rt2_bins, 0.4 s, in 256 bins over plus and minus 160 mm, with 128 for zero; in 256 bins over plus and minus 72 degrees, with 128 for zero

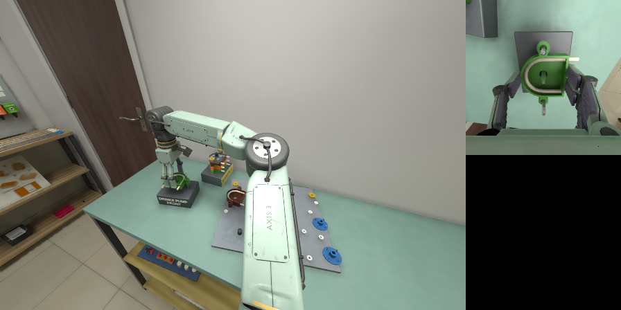R 610 432 912, 0 0 -100, -98 -21 0, 73. Base. Camera 239 34 1315, 79 32 -52, 37 -93 0

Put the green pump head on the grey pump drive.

0 129 127 107 128 128 128 120 128 128 128
